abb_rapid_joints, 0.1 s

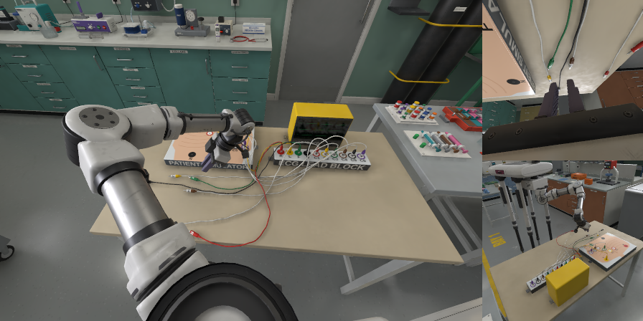R joints -33 106 111 104 -85 -99 24, 730 7 931, 4 60 -80, -100 4 -2, 17. Torso joints 678. Base. Camera 247 -18 1468, 66 -15 -74, -22 -98 0
MoveAbsJ [-33.0,106.2,110.8,104.0,-85.0,-99.4,24.3], vmax, fine, tool0;
g_MoveTo 17.0;
Set_torso [677.6];
Set_base [0.0,0.0,0.0];

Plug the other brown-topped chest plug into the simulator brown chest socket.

MoveAbsJ [-28.2,105.0,119.4,110.8,-76.1,-102.7,19.9], vmax, fine, tool0;
Set_base [0.1,0.1,0.0];
